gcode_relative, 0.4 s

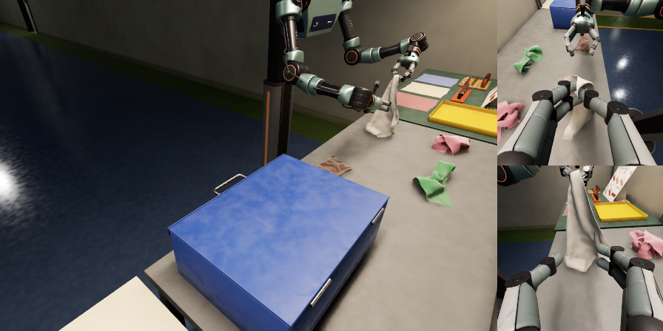R 518 -155 1009, 0 93 -36, 100 0 0, 50, tips 0 -34 145, 12 33 147, -12 33 147. L 520 47 1080, 0 -84 -55, -100 0 0, 0, tips 0 3 145, 12 -4 147, -12 0 146. Base. Camera 896 -1427 1458, -56 63 -54, 75 66 0

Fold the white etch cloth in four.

T1 G91 G1 X-1.4 Y-7.9 Z13.4 A7.6 B0.0 C-0.1 S50.2
T2 G91 G1 X-3.1 Y-5.7 Z64.6 A-4.1 B0.1 C-0.3 S0.0
